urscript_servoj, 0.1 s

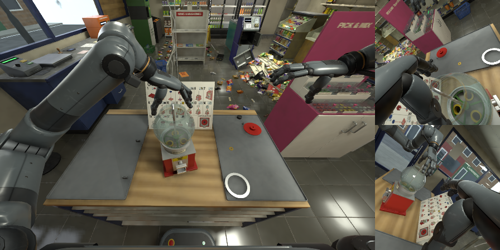R joints 31 83 -1 85 140 -91 -58, 518 -361 386, 8 39 -92, 18 90 40, 96, tips 17 -31 110, 31 123 112, 6 125 113, -20 125 109. L joints 56 54 -25 127 87 -87 11, 475 52 354, 0 2 -100, -42 91 2, 96, tips 17 18 119, 29 -110 122, 6 -112 122, -18 -112 118. Torso joints 748. Base. Head 0 46. Camera 131 0 624, 70 0 -72, 0 -100 0
servoj([0.5473, 1.4425, -0.0160, 1.4880, 2.4366, -1.5869, -1.0120]) # right
rq_move(0) # right
set_thumb([0.017, -0.031, 0.110]) # right
set_index([0.031, 0.123, 0.112]) # right
set_middle([0.006, 0.125, 0.113]) # right
set_ring([-0.020, 0.125, 0.109]) # right
servoj([0.9692, 0.9345, -0.4434, 2.2240, 1.5207, -1.5185, 0.1927]) # left
rq_move(0) # left
set_thumb([0.017, 0.018, 0.119]) # left
set_index([0.029, -0.110, 0.122]) # left
set_middle([0.006, -0.112, 0.122]) # left
set_ring([-0.018, -0.112, 0.118]) # left
set_torso([0.748])
set_base([0.000, 0.000, 0.0000])
set_head([-0.0001, 0.8016])

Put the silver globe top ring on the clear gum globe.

servoj([0.5464, 1.4434, -0.0153, 1.4898, 2.4372, -1.5859, -1.0113]) # right
set_index([0.031, 0.124, 0.112]) # right
set_middle([0.006, 0.126, 0.113]) # right
set_ring([-0.019, 0.125, 0.109]) # right
servoj([1.0139, 0.9445, -0.3999, 2.1980, 1.5821, -1.5604, 0.1946]) # left
set_thumb([0.017, 0.019, 0.119]) # left
set_index([0.030, -0.113, 0.119]) # left
set_middle([0.006, -0.111, 0.122]) # left
set_base([0.000, 0.000, 0.0002])
